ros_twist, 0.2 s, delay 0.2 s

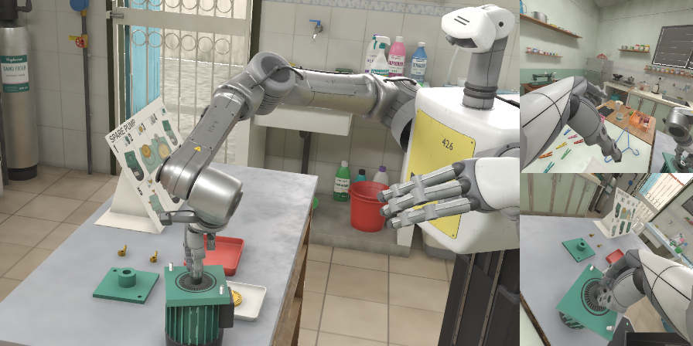R 630 10 178, 0 0 -100, -7 -100 0, 17, tips 16 34 134, 26 66 136, 7 67 135, -11 45 61. L 434 415 489, 53 -58 -62, -84 -43 -32, 104, tips 9 10 133, 25 -112 135, 7 -113 135, -11 -113 131. Base. Camera 856 1054 818, -29 -88 -38, -96 29 6

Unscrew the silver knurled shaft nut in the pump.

right_twist: {linear: {x: 0.000, y: 0.000, z: 0.000}, angular: {x: 0.01, y: 0.01, z: 2.10}}
right_gripper: {position: 0.002}
right_thumb: {thumb_x: 0.000, thumb_y: 0.000, thumb_z: 0.000}
right_index: {index_x: 0.000, index_y: 0.000, index_z: 0.000}
right_middle: {middle_x: 0.000, middle_y: 0.000, middle_z: 0.000}
right_ring: {ring_x: 0.000, ring_y: 0.000, ring_z: 0.000}
left_twist: {linear: {x: -0.001, y: -0.002, z: 0.001}, angular: {x: 0.00, y: 0.00, z: 0.00}}
left_gripper: {position: 0.104}
left_thumb: {thumb_x: 0.000, thumb_y: 0.000, thumb_z: 0.000}
left_index: {index_x: 0.000, index_y: 0.000, index_z: 0.000}
left_middle: {middle_x: 0.000, middle_y: 0.000, middle_z: 0.000}
left_ring: {ring_x: 0.000, ring_y: 0.000, ring_z: 0.000}
cmd_vel: {linear: {x: 0.000, y: 0.000}, angular: {z: 0.00}}
